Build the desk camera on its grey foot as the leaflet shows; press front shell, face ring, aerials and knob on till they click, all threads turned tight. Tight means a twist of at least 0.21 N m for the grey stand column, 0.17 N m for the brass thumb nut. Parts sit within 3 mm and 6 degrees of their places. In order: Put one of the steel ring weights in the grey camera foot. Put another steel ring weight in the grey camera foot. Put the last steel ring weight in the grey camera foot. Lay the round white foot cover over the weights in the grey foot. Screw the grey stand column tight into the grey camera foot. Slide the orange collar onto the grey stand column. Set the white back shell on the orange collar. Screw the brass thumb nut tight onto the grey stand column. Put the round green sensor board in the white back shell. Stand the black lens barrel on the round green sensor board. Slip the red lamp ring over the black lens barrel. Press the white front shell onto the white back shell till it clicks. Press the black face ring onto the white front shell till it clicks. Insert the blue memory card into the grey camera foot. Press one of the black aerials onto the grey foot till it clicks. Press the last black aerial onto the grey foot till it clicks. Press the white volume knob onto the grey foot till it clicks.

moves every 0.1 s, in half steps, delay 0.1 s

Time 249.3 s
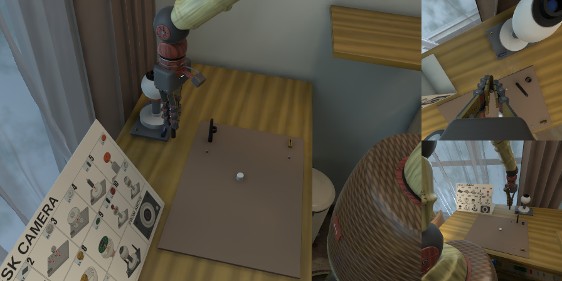C544 R481672452501600500540500592008e561544416

R408496559501444502500
R415502569501446502500
R434510568501452502500
R454520559501462504500
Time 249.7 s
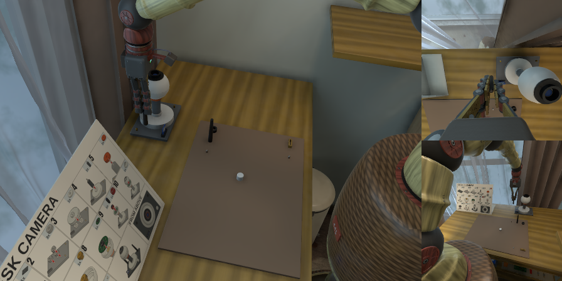C544 R464672463502600499506501600008e549560424

R477526535501478504500
R494526513
R504516501
R505504497502500501500
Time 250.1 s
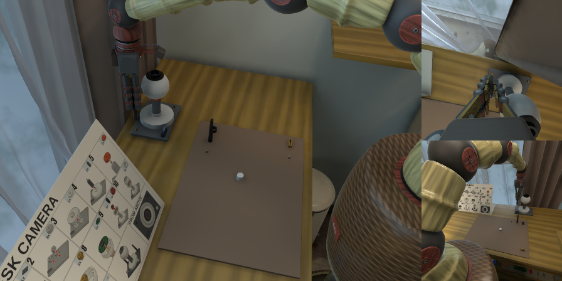C544 R459678470500600499492501600008e547567427

R502496499
hold
hold
hold
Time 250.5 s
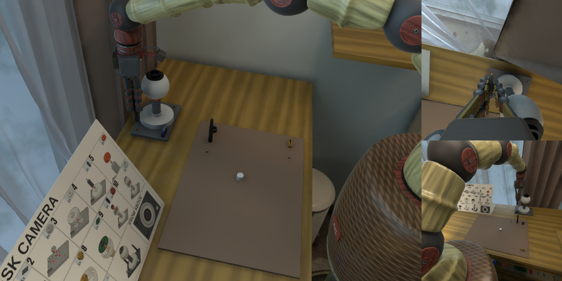C544 R460679470500600500492500600008e547568427

R502496499
R502498499
R502502501
R502506499
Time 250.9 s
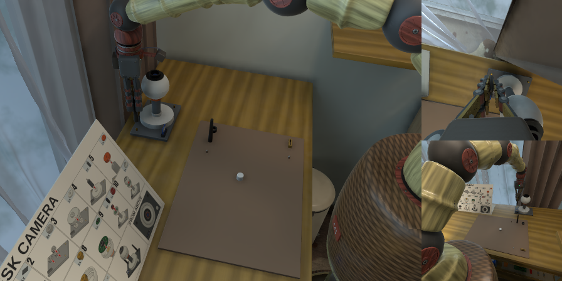C544 R459679471500600500492500600008e547568427

R502508499
R503508497
R503506497
R503506497
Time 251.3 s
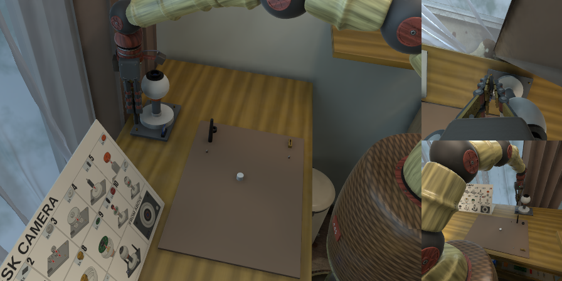C544 R459682470500600500492500600008e546570427

R502506499
R502506499
R502504499
R503504497
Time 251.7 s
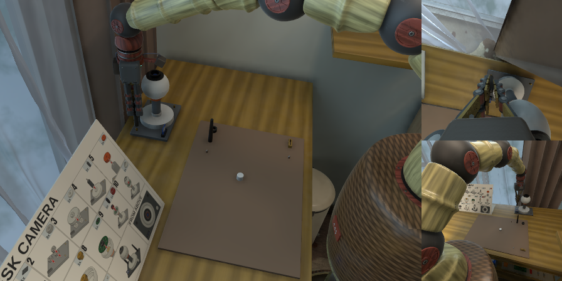C544 R459684471500600500492500600008e546571428

R503506497
R502506499
R502506499
R502506499
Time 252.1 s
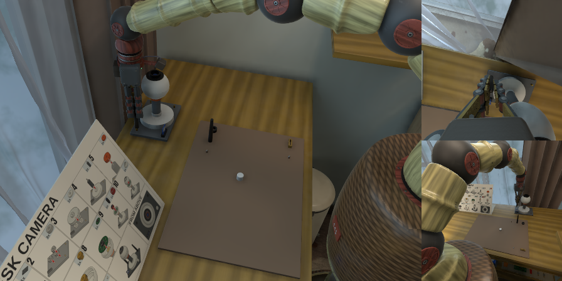C544 R459686471500600500492500600008e546572428

R503508497
R503508497
R503506497
R502506499
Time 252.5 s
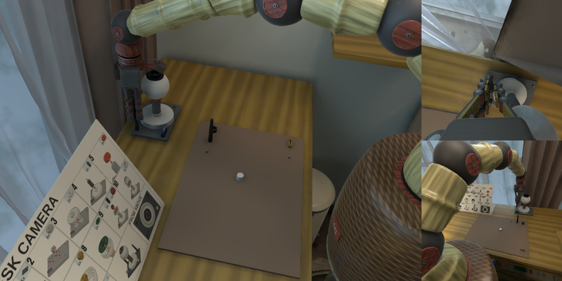C544 R459688470500600500492500600008e545574428

R502502499
hold
hold
R505510497
R507518496
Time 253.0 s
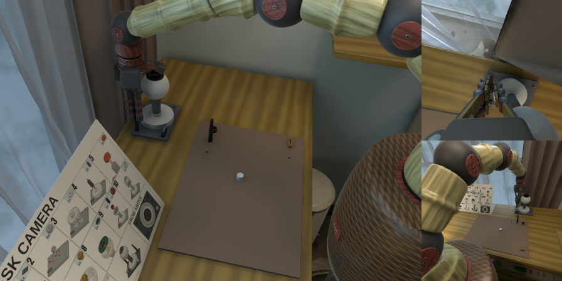C544 R459689471500600500492500600008e545574428

R507524496
R509530496
R509530496
R509528496
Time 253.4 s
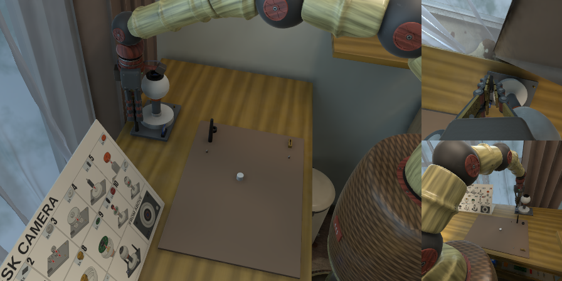C544 R459689470499600500492500600008e545575428

R505512497
R502494499
R502490499
hold
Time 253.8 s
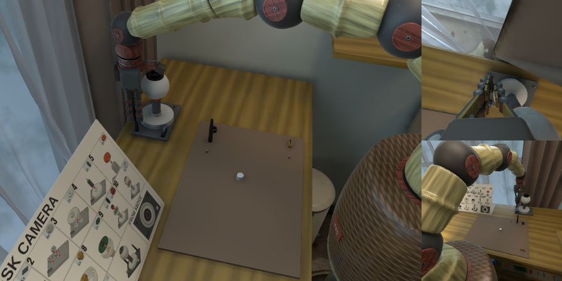C544 R459689471501600499492501600008e545574428

hold
hold
hold
R502494499502500501512
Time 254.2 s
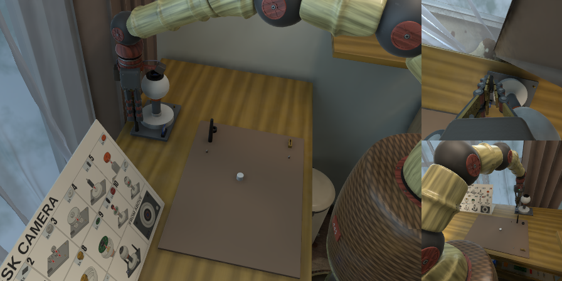C544 R459689470500600499492501600008e545574428

R504496499
hold
hold
hold
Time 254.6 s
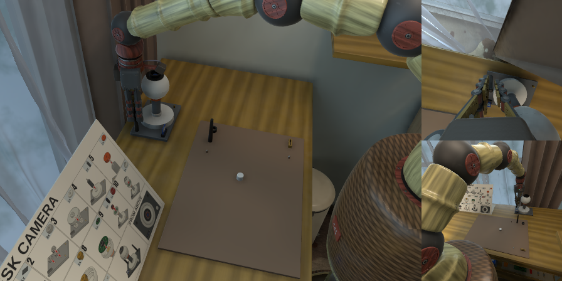C544 R460689471500600500492500600020e545573428

hold
hold
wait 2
R503478497
R503456497
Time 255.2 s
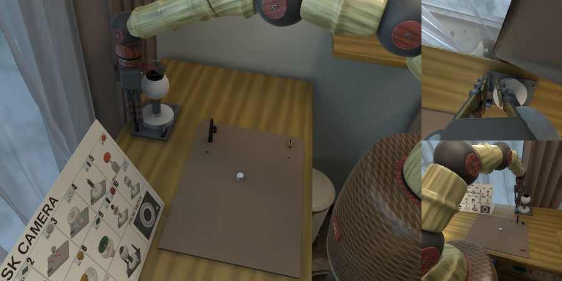C544 R460688471500600500492500600020e545573428

R501430498
R503418497500500500508
R506414493
R514422487
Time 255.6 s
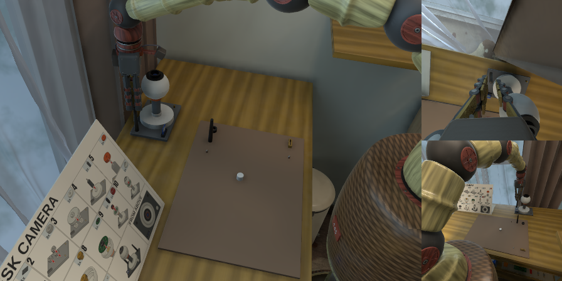C544 R460671470500600500492500600020e548563426

R534438470
R555452454
R576462445
R590468449498498499500
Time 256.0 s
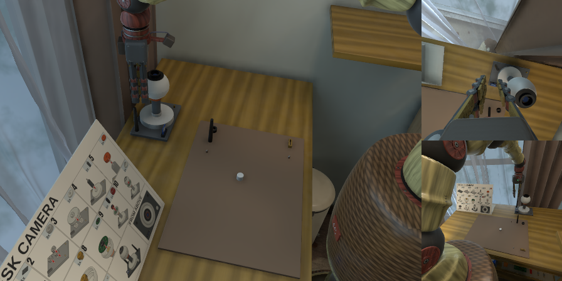C544 R472662461499600501492499600028e557547421

R602480459
R606488472
R608494488
R608498500501498498500
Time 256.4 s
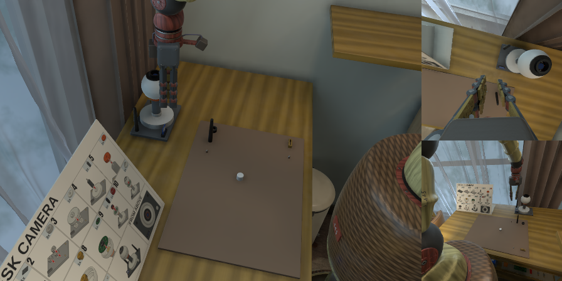C544 R494660456499600500491500600028e571533416

R608504515
R603510526
R587520531
R568528532
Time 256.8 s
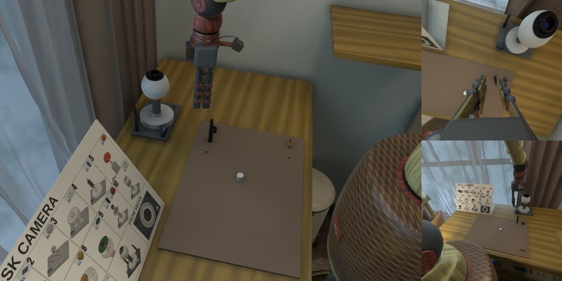C544 R512662461499600500491500600028e582527417

R539544522
R516554509
R504550499
R501534496
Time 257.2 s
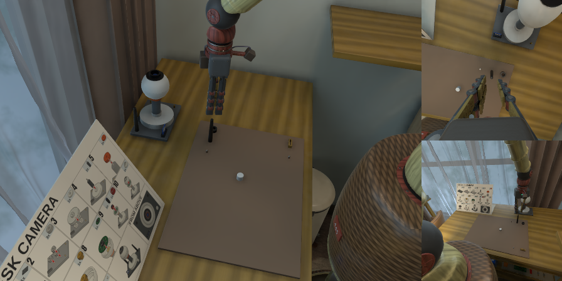C544 R517673464500600500491500600028e580531421

R503514497
Re499520498
Re501518496
R501496498
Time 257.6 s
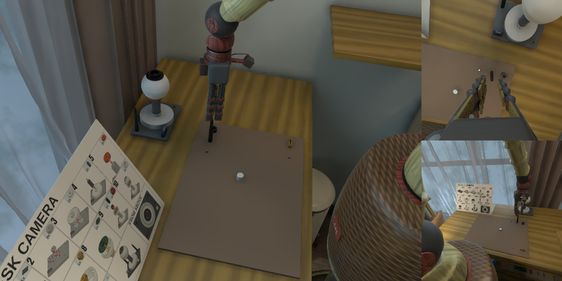C544 R517675464500600500491500600028e580533421

hold
R501500498
R501514498
R502532499
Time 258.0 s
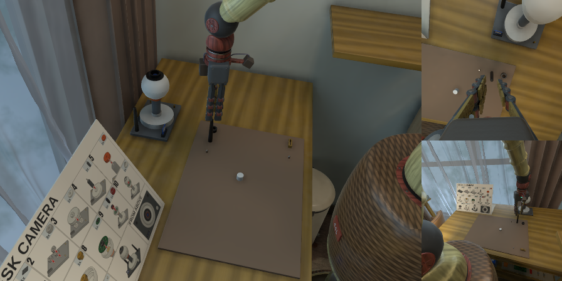C544 R517678464500600500491500600028e580534421

R502550499
R500556500
R501548498
R502532499
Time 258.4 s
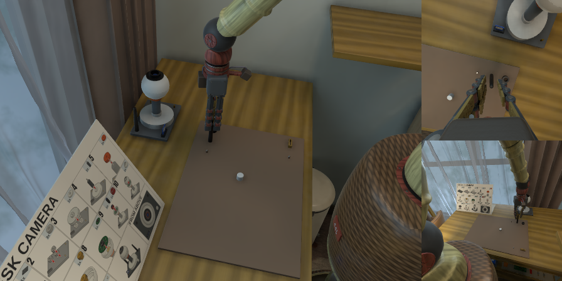C544 R516689464500600500491500600028e575541424

R503514497
hold
hold
R502496499500498500472
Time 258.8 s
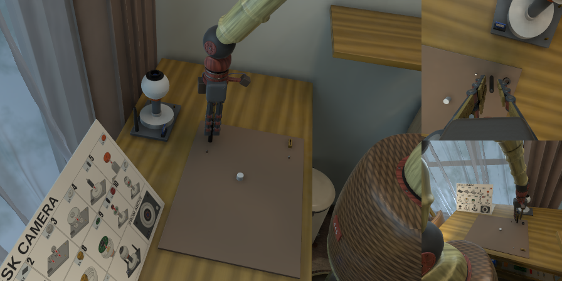C544 R517690464500600500491500600028e575542424

hold
R502496499500500500500
hold
hold
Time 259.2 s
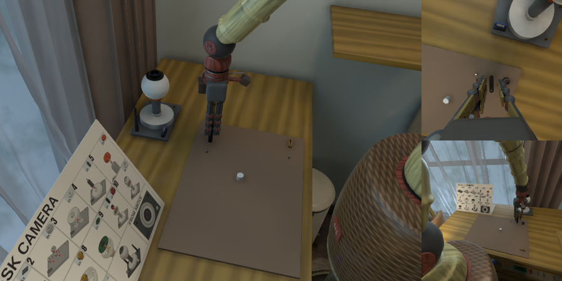C544 R517690464500600500490500600019e575542424

hold
hold
hold
hold
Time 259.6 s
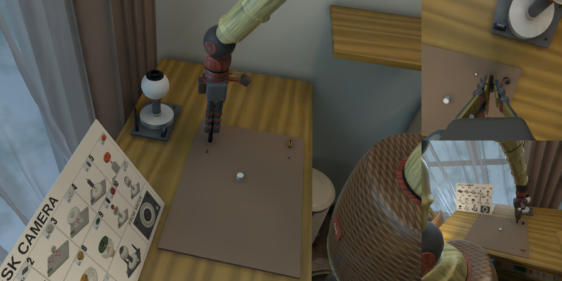C544 R517690464500600500490500600009e575542424

hold
hold
hold
R502478499
R503458505
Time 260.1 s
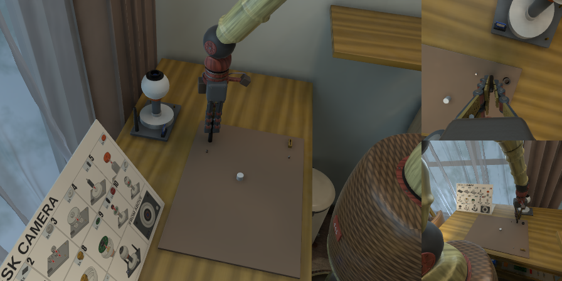C544 R517690464500600500490500600009e575541424

R504444528500498500500
R509446555500494500500
R505450583500492500500
R500458600500492500500
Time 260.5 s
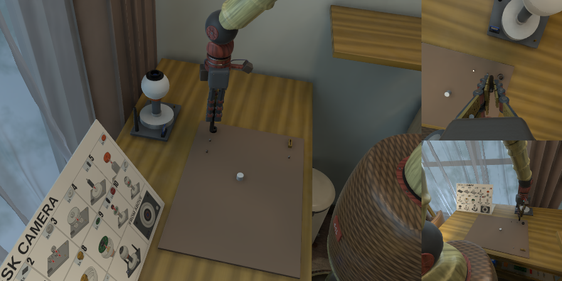C544 R518680472499600500487500599008e579537427

R488466607501492498500
R476470605502492499500
R460474597502490501500
R441478587502490501500
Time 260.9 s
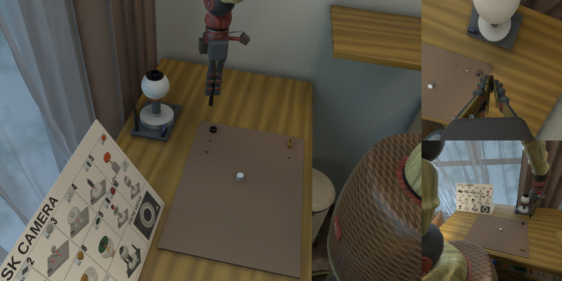C544 R512673497500600499480501598008e576544438

R423482571502492501500
R407488554502492501500
R397494531503490503500
R390498512503490503500
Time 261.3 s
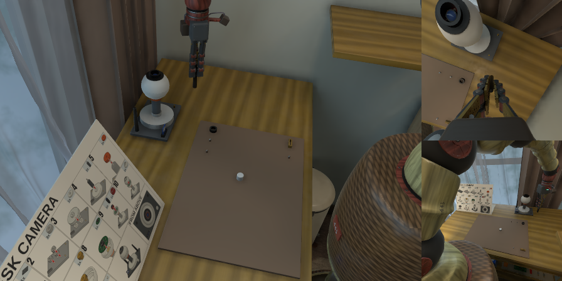C544 R494671510501600499474501597008e565558446

R390502493501492502500
R393508481501492502500
R409516476501492502500
R429520473501494502500
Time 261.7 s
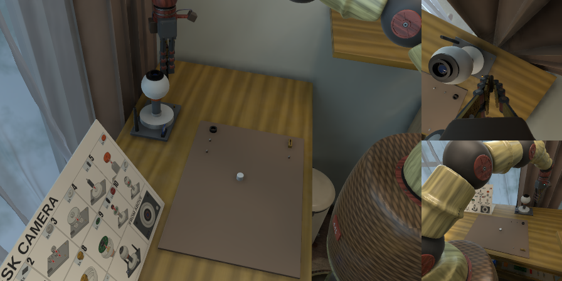C544 R471673508501600500468501595008e553577446

R460524480
R488526490
R501516496
hold
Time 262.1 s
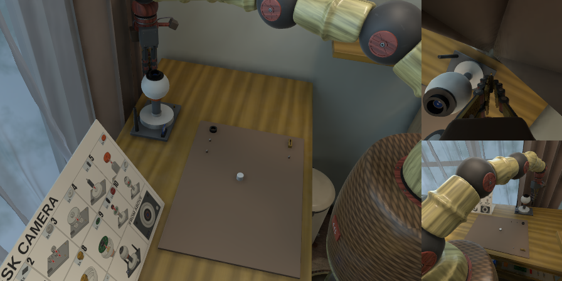C544 R466679506501600500467500594008e549585446

hold
hold
hold
R506496495
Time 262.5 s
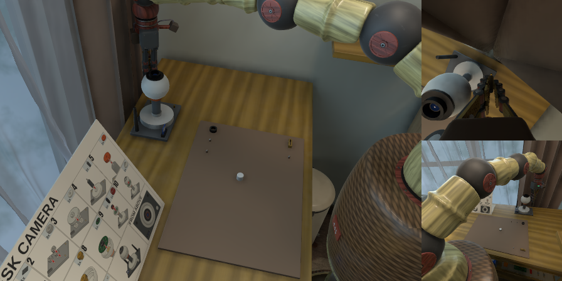C544 R466679506500600500467500594008e549585445

hold
hold
hold
hold
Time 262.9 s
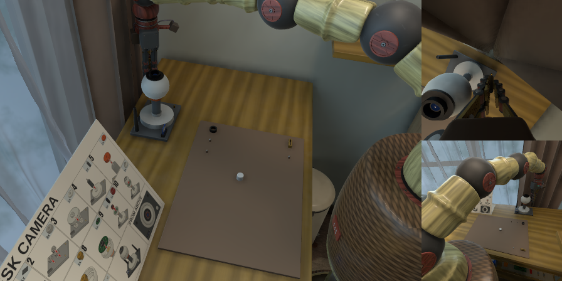C544 R466679506500600500467500594008e549584445

R506498495
R507500496
R507502496
R506504495
R503506497
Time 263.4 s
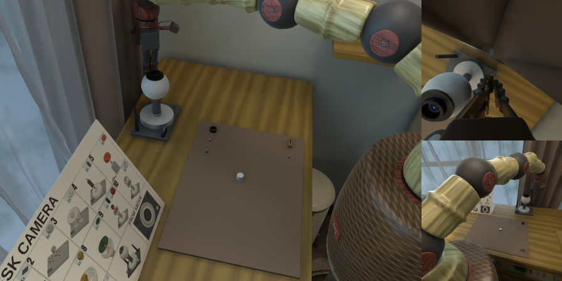C544 R466680505500600500467500594008e550584445

R503506497
R503506497
R505504497
R506504495
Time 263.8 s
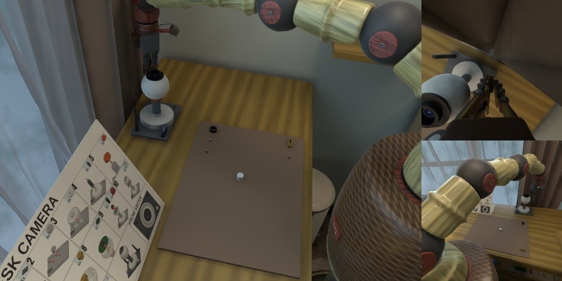C544 R466683505500600500467500594008e549586446

R505504497
R503506497
R503506497
R504506495
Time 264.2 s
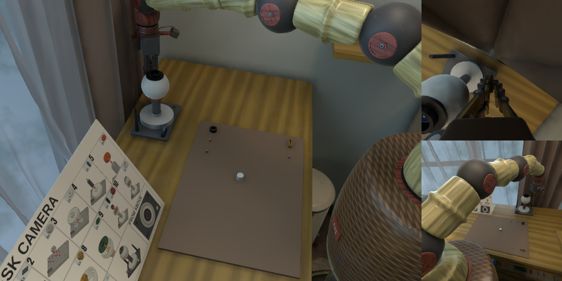C544 R466684505500600500467500594008e549587446

R504506495
R505506497
R505506497
R505506497
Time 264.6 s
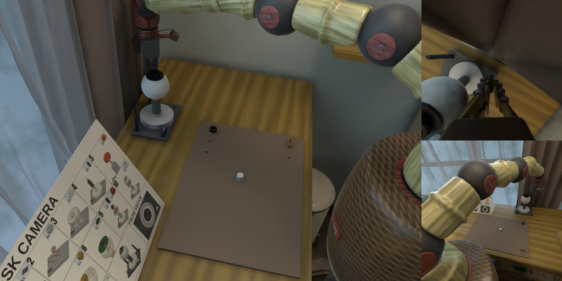C544 R466686505500600500467500594008e549588446

R503508497
R503512497
R503498497
hold
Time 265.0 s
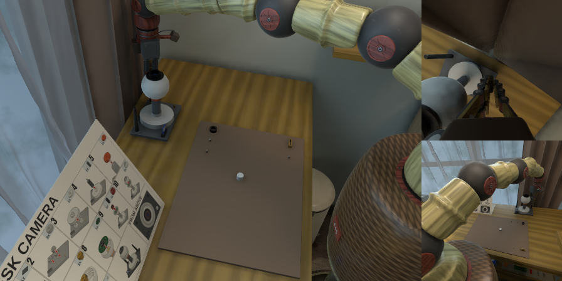C544 R466687505500600500467500594008e549589446

hold
hold
hold
hold
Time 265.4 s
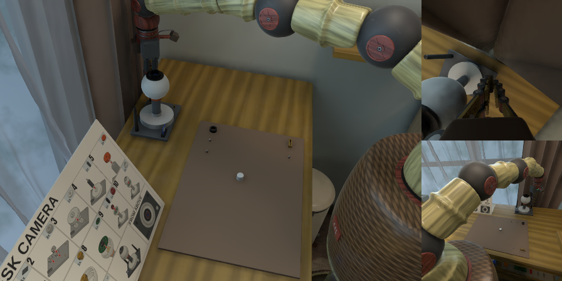C544 R466687505500600500467500594008e549589446

hold
R506502495
R506506495
R506508495
hold
